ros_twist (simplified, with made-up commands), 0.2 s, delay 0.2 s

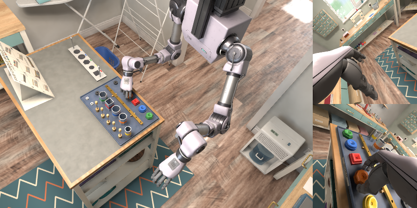R 398 -186 31, 0 0 -100, 62 78 1, 50, tips 15 14 124, 23 79 125, 5 80 125, -11 40 66, -27 38 60. L 592 425 292, 0 0 -100, -100 0 0, 96, tips 15 12 123, 26 -105 124, 5 -106 125, -16 -106 122, -40 -102 103. Base. Camera 893 624 1292, -39 -42 -82, -81 58 9

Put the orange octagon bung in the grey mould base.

right_twist: {linear: {x: 0.000, y: 0.000, z: 0.000}, angular: {x: 0.00, y: 0.00, z: 0.00}}
right_gripper: {position: 0.035}
right_thumb: {thumb_x: 0.000, thumb_y: 0.014, thumb_z: 0.000}
right_index: {index_x: -0.002, index_y: -0.020, index_z: 0.000}
right_middle: {middle_x: 0.000, middle_y: -0.021, middle_z: 0.000}
right_ring: {ring_x: 0.000, ring_y: 0.000, ring_z: 0.000}
right_little: {little_x: 0.000, little_y: 0.000, little_z: 0.000}
left_twist: {linear: {x: 0.000, y: 0.000, z: 0.000}, angular: {x: 0.00, y: 0.00, z: 0.00}}
left_gripper: {position: 0.096}
left_thumb: {thumb_x: 0.000, thumb_y: 0.000, thumb_z: 0.000}
left_index: {index_x: 0.000, index_y: 0.000, index_z: 0.000}
left_middle: {middle_x: 0.000, middle_y: 0.000, middle_z: 0.000}
left_ring: {ring_x: 0.000, ring_y: 0.000, ring_z: 0.000}
left_little: {little_x: 0.000, little_y: 0.000, little_z: 0.000}
cmd_vel: {linear: {x: 0.000, y: 0.000}, angular: {z: 0.00}}
